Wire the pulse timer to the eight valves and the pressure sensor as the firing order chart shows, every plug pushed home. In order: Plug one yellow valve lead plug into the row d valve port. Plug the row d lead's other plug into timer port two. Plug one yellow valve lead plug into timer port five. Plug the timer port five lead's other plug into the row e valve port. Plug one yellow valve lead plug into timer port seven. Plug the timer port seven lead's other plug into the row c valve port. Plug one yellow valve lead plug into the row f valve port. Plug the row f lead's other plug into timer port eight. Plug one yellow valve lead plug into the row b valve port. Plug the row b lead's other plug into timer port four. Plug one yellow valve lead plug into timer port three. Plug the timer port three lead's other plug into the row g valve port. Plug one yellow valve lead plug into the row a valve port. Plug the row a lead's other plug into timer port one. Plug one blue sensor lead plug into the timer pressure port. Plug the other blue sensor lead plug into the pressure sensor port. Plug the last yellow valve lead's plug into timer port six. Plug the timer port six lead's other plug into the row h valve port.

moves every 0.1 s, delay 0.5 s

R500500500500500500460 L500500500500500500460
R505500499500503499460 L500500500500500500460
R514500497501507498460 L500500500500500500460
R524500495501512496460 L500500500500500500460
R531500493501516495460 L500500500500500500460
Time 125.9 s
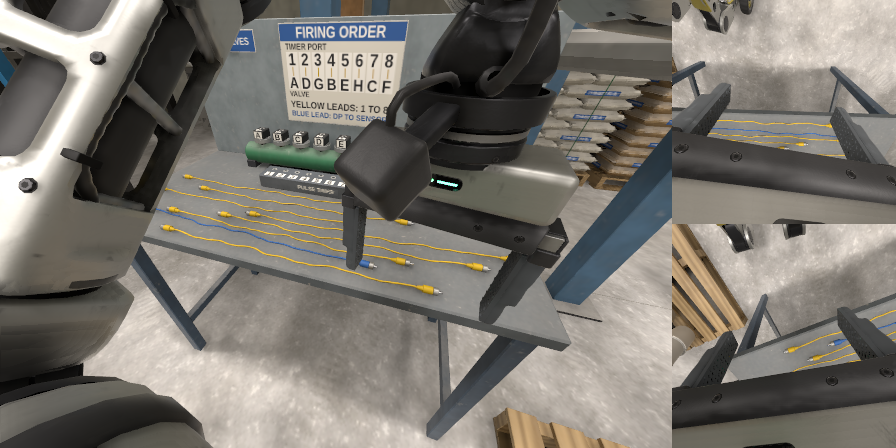C537 R520543288500600500412500548110e588500265 L411524306500600500412500548110e482483309 E528537

R535500492501518495485 L500500500
R536500492502518494500
R536500492502518494500
R536500492502519494500e517492476
R536500492501519494500e515485471
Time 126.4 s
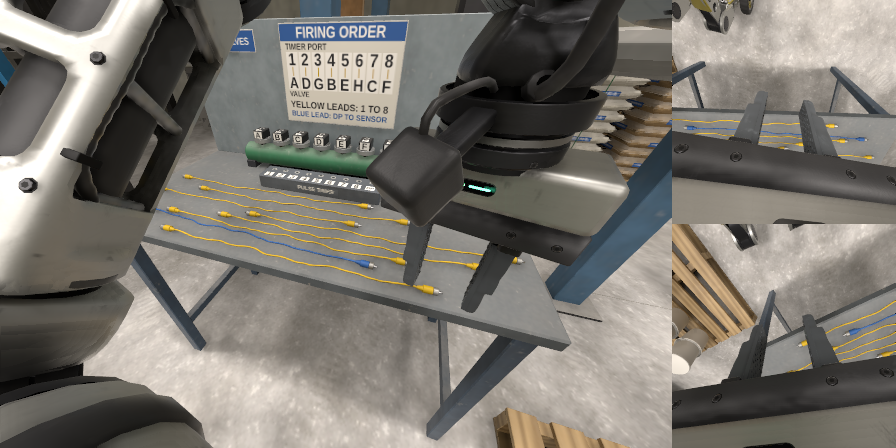C537 R529543286505600501421503561030e593499260 L411524306500600500412500547026e482483309 E528537

R535500492501518494500e513487472
R535500491501518494500
R536500491502519494500e513497476
R536499492502519494500e510492473
R535499491502518494500e509493474
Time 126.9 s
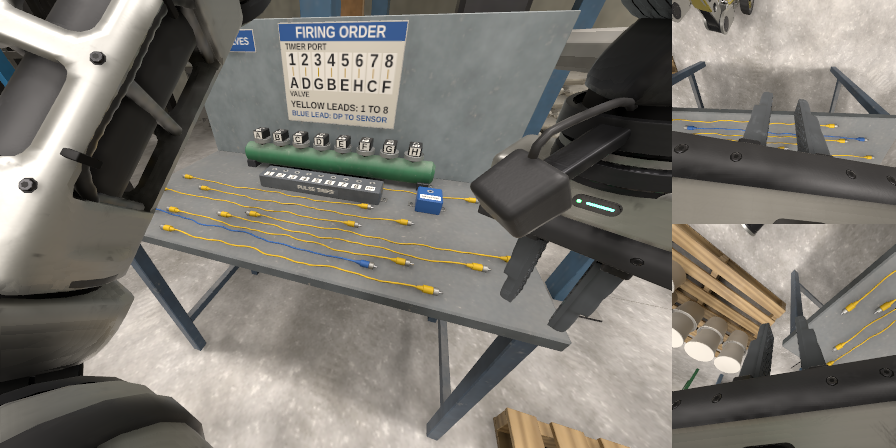C537 R549544282516599501447508585026e603495247 L411524306500600500412500548026e482483309 E528537

R535500491501518495500e509498477
R536500491501519495500e507496476
R536500492502519494500e504494476
R534499491502518494500e502492477
R534499491501518494500e502494479
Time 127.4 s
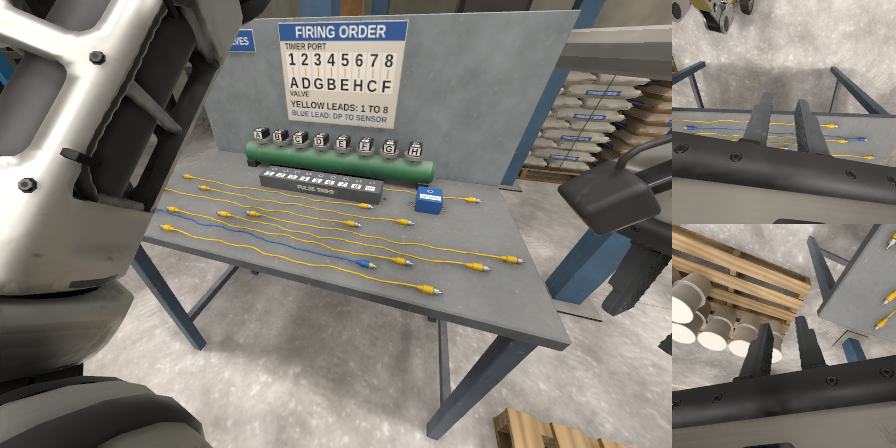C537 R568543277526597497480509598026e610492234 L411524306500600500412500547026e482483309 E528537

R535499491502518494500e504500482
R535500491502518494500e506505485
R535500491501518494500e507506486
R531500492501517495500
R525500493501514495500
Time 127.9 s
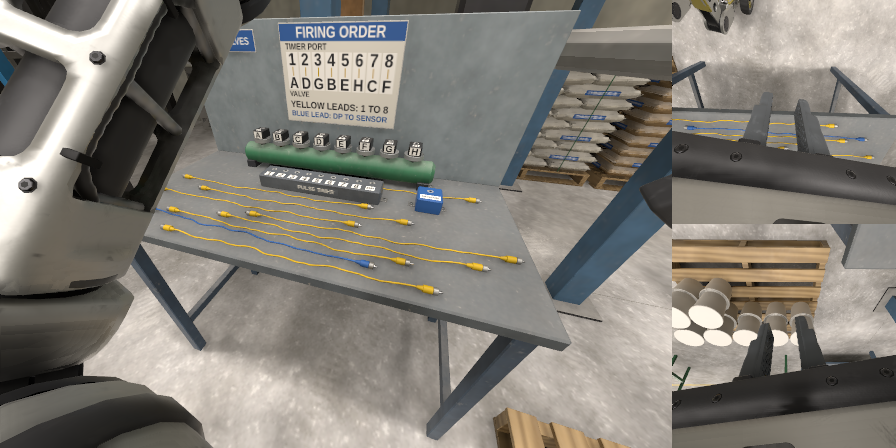C537 R587543273532594489515506599026e612490221 L411524306500600500412500547026e482483309 E528537

R516500496501508496500
R507500498
R501499500500501500500
hold
R500500500
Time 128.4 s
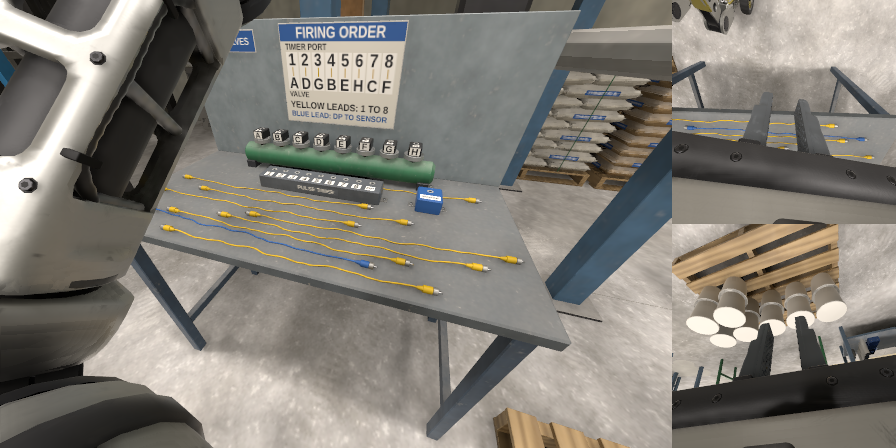C537 R604544268537591481545501589026e616493214 L411524306500600500412500548026e482483309 E528537

B500500503
B500500510
B500500520
R499500501 B500500530
L499500500 B500500540
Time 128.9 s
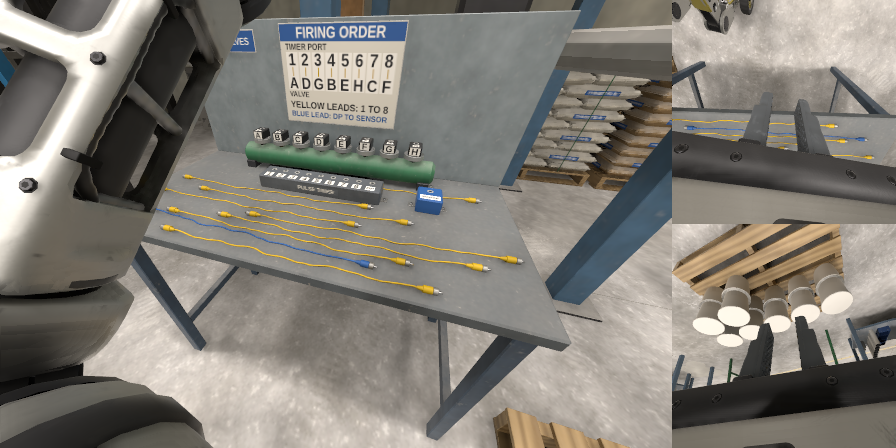C537 R605543268537591480548500588026e616493214 L411524306500600500412500547026e482483309 E528537

R499500501 B500500549
B500500557
B500500564
L500500499 B500500570
R500500500500499500500 B500500575
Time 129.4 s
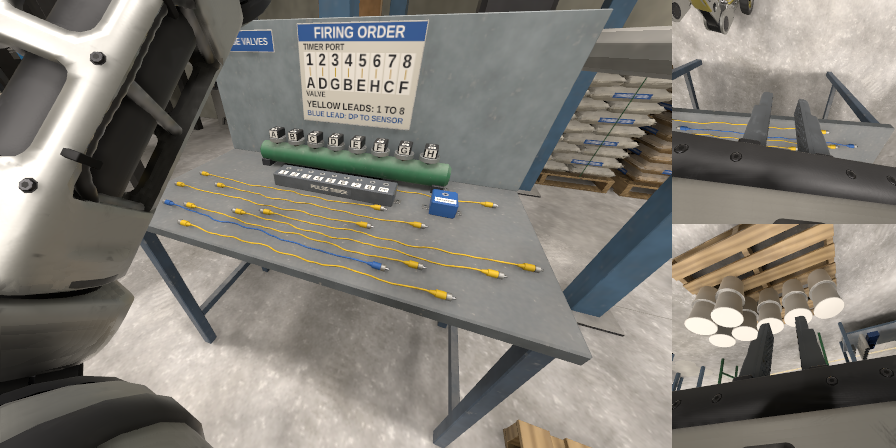C537 R605543268537591480548500588026e616493212 L411524306500600500412500547026e483483310 E528537

B500500578
L499500500 B500500580
R500500501 B500500581
B500500582
B500500580
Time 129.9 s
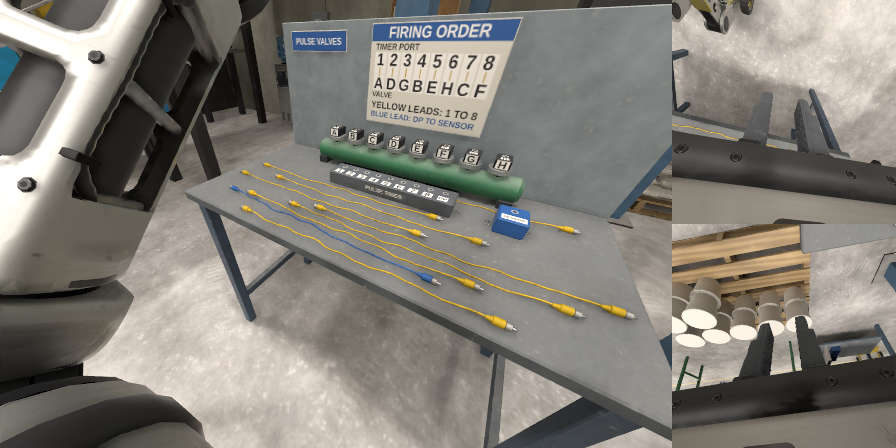C537 R605543268537591480547500588026e616493214 L411524306500600500412500547026e481483309 E528537

B500500577
R500500499 B500500572
B500500567
B500500561
B500500553
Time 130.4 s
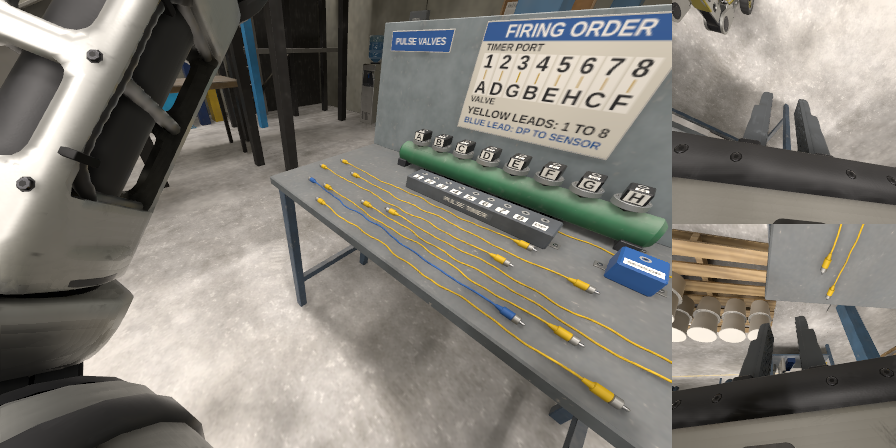C537 R605543268537591480547500588026e616493210 L410524306500600500412500548026e484483310 E528537

L501500500 B500500545
B500500535
R500500499 B500500526
L501500501 B500500516
R501500499500501500500
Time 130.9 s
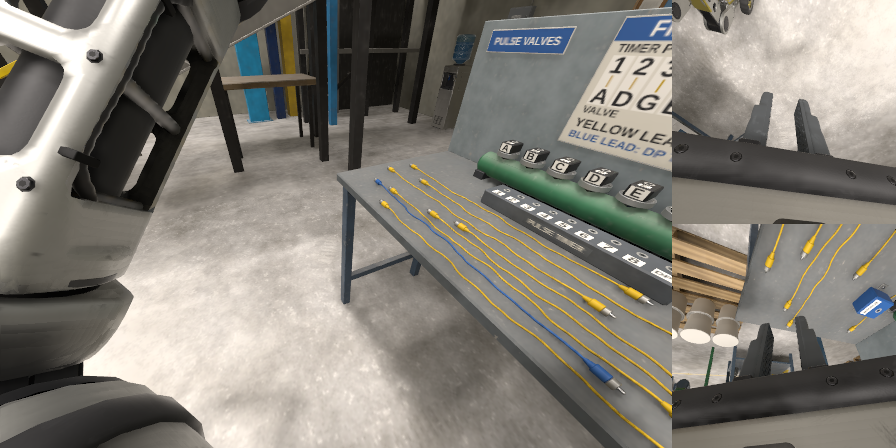C537 R605543268537591480547500588026e616493214 L411524306500600500412500548026e481483309 E528537

B506500502
B517500503
B528500507
B539500510
B548501512
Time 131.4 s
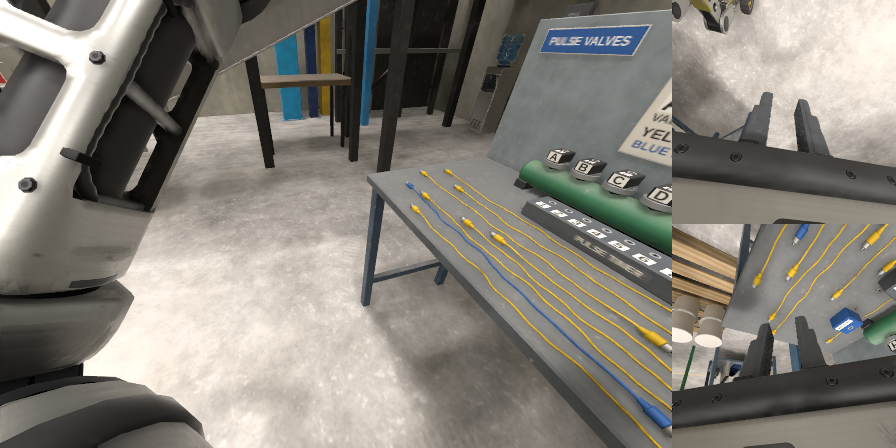C537 R605543268537591480547500588026e616493214 L411524306500600500412500547026e482483309 E528537

B555501513
B560501515
B565501516
B568501516
B568501516
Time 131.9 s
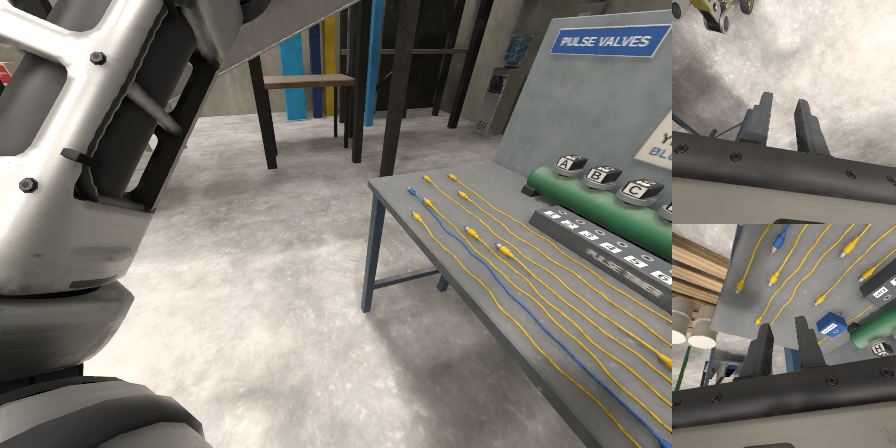C537 R606543268537591480548500588026e616493214 L411524306500600500412500548026e482483310 E528537

R500500500 B566501516
B563501516
B558501515
B551500513
B542500510
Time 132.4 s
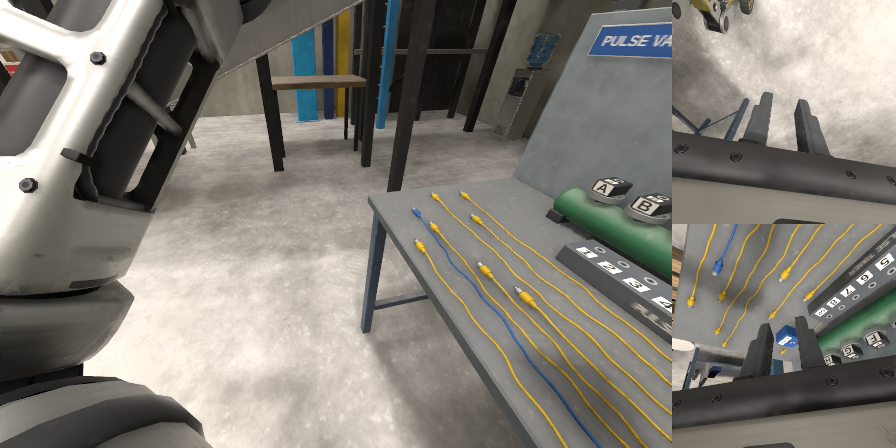C537 R605543268537591480548500588026e614493210 L411524306500600500412500548026e480483306 E528537

B532500508
B522500505
B512500503
B504500498
B501500490
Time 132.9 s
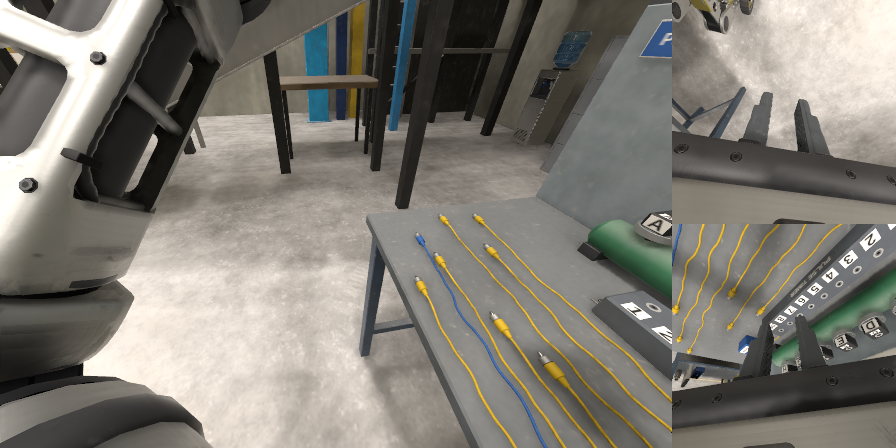C537 R605544268537591479548501588026e616493213 L411524306500600500412500548026e481483309 E528537

B503500479
L501500501 B506500469
R501501500 B508500459
L501500501 B509500450
B511500442
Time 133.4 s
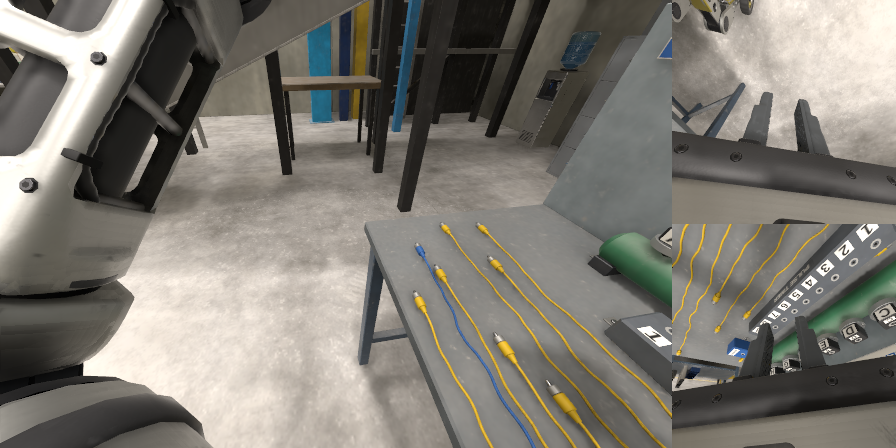C537 R605543268537591480548500588026e616493214 L411524306500600500412500548026e482483309 E528537

B512499435
R501500500 B513499429
L501500500 B514499425
B514499422
B514499420
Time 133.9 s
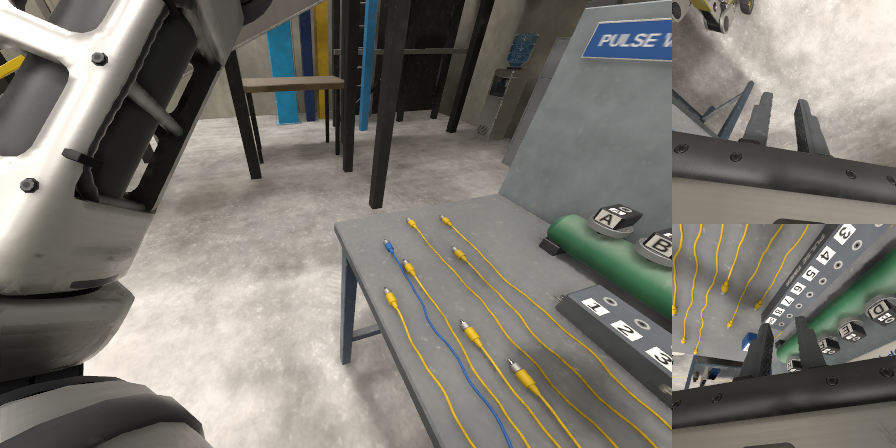C537 R606543267537591480548500588026e616493214 L411524307500600500412500548026e482483310 E528537

B515499419
B515499419
R500500500 B514499422
B513499426
B512499431
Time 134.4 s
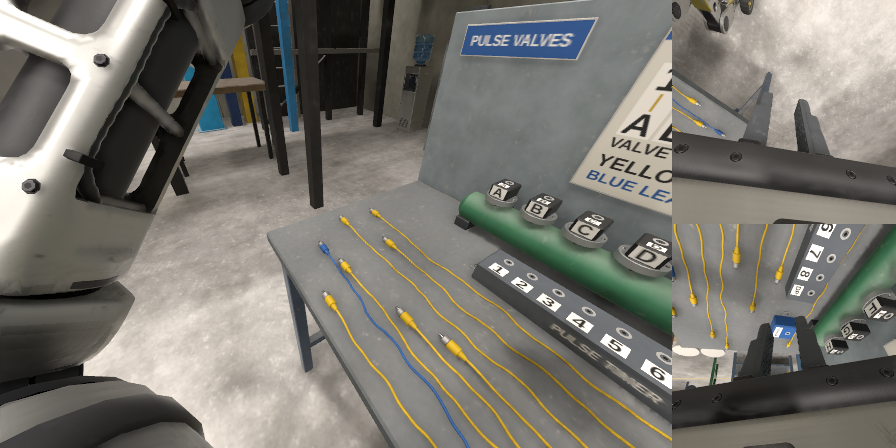C537 R606543267537591480548500588026e616493213 L411524307500600500412500548026e482483309 E528537

B511499437
B510499444
B509500452
R499500501 B507500462
L499500499 B505500472
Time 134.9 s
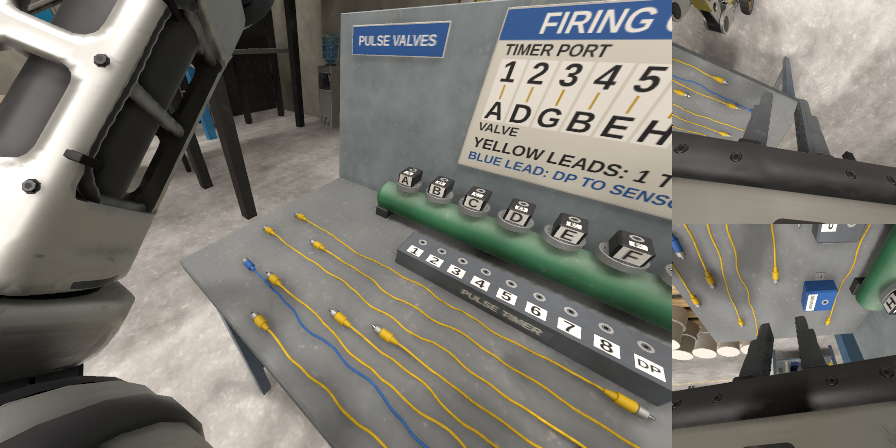C537 R606543267537591480548500588026e616493213 L411524307500600500412500548026e482483309 E528537

B503500482
B501500491
L499500500
hold
R500500501
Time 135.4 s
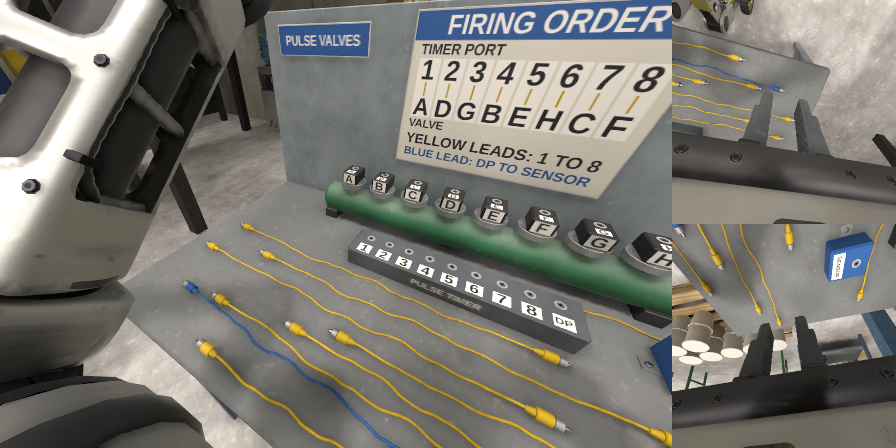C537 R605544267537591480548500588026e616493214 L411524307500600500412500548026e481483309 E528537

R500500501 L500500500
hold
hold
R500502500 L500501500
R500507500e500507500 L500507500e500507500
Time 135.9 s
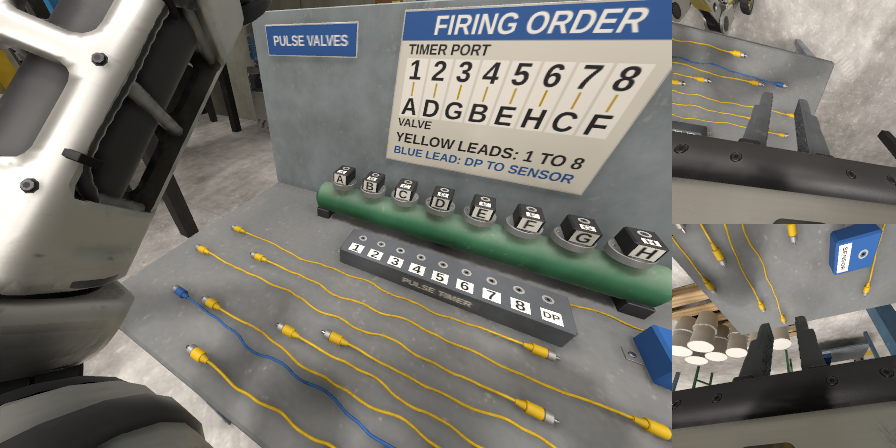C537 R605543268537591480548500588026e616493214 L411524306500600500412500547026e482483309 E528537

R500514500e500515500 L500514500e500515500
R500521500e500521500 L500521500e500521500
R500526500e501523500 L500526500e501523501
R500526500e501523500 L500526500e501523501
R500523500e500522500 L500523500e500522501
R500522500e500522500 L500522500e500522501
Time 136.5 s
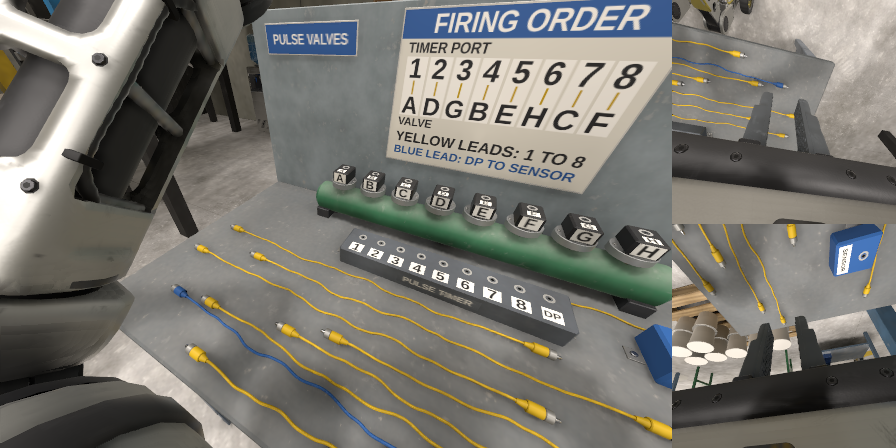C537 R605544268537591480548500588026e616493214 L411524306500600500412500547026e482483309 E528537

R500520500e500521500 L500520500e500521500
R500520500e500521500 L500520500e500521500
R500520500e500521500 L500521500e500521500
R500520500e500520500 L500520500e500520499
R500514500e499518499 L500514500e500518498
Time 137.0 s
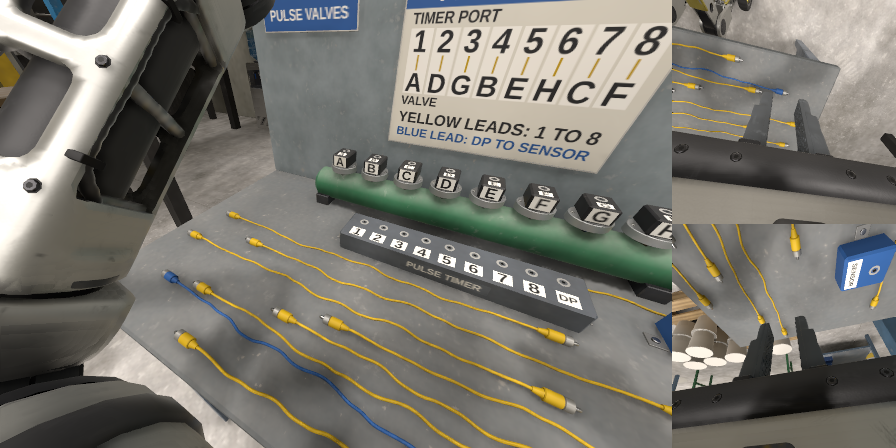C537 R605545268537591480548500588026e616493214 L411526306500600500412500548026e482482310 E528537

R500506500e499510499 L500506500e500511498
R500501500
hold
hold
hold
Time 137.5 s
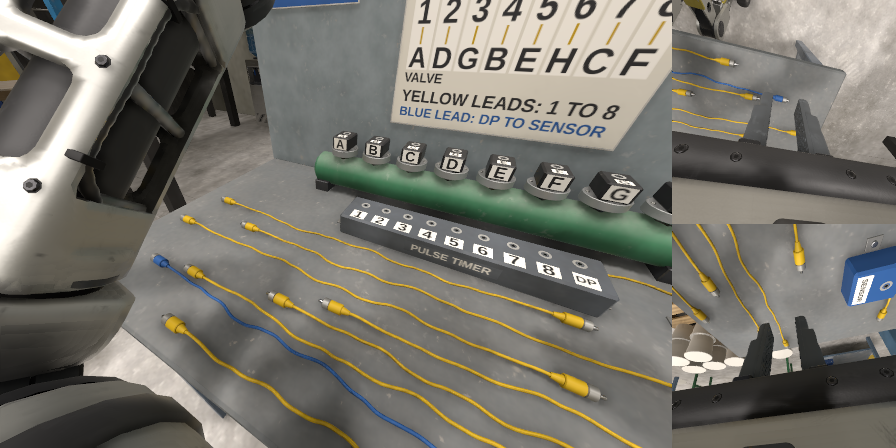C537 R605544268537591480548500588026e616494214 L411525306500600500412500547026e482483310 E528537

E499500
E483497
E455492
E424487
E405483
E407484
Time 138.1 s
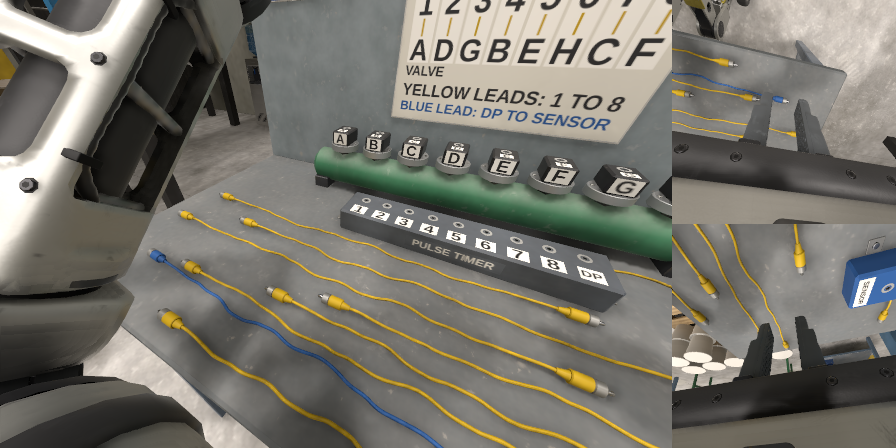C537 R605543268537591480548500588026e616493214 L411524306500600500412500548026e482483309 E528537

E431488
hold
hold
hold
hold
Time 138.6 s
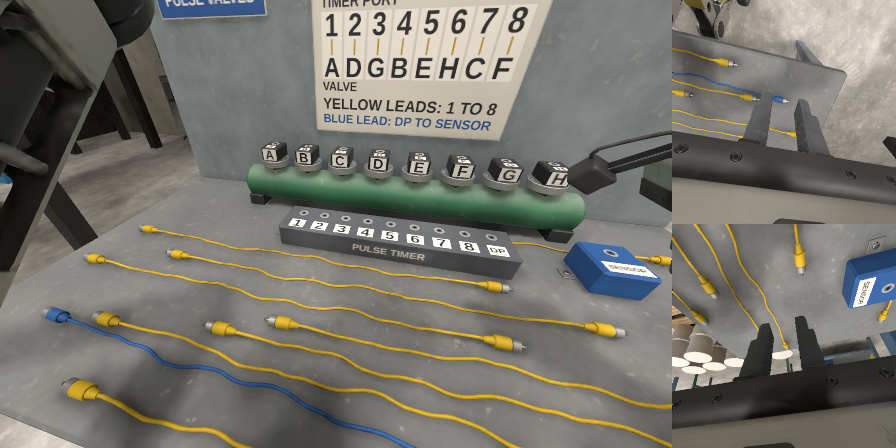C534 R589544297542591492519500598026e616494249 L392525274500600500402500518026e459484299 E511534

hold
hold
hold
hold
L500501498
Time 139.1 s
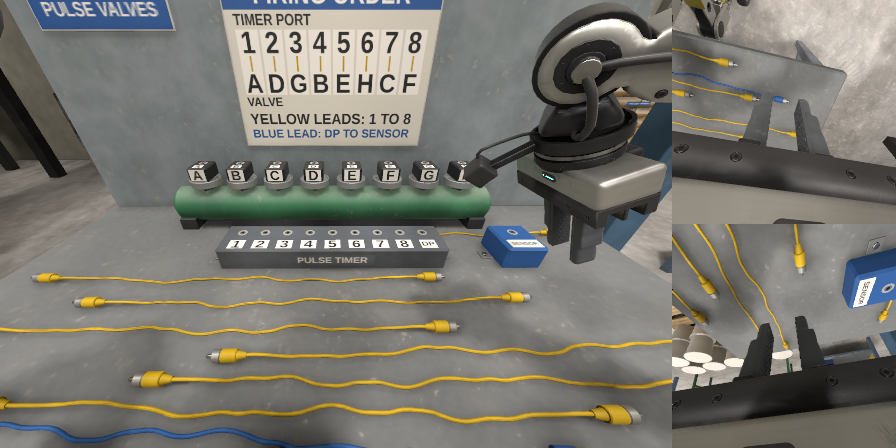C532 R576545312542591500500500600026e611495269 L386525253500600500400500500026e447485289 E500532

L499502495499500499500
L499503491497500498500e490505504
L498504488496500498500e486508506
L498505484496499497500e483509506
L499505480495499496500e480509505
L499505477494499496500e477512506
L500505474493499495500e474514506
L502504471492498494500e471516505
L503502468492498494500e468519503
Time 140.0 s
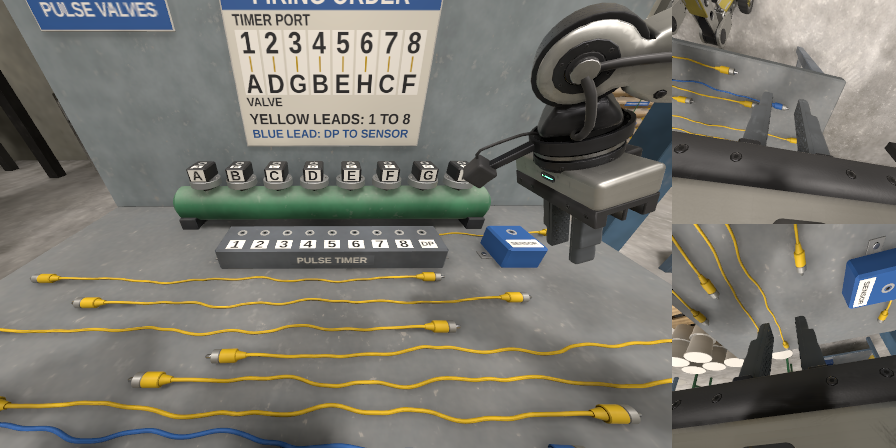C532 R576545312542591500500500600026e611495269 L385527249503600496400503500026e441487291 E500532

L506501466491498493500e466521501
R500500500 L509499465491498492500e464523499
L512496464490497492500e462525496
L515492464490496491500e461528493
L519489465490496491500e460529488
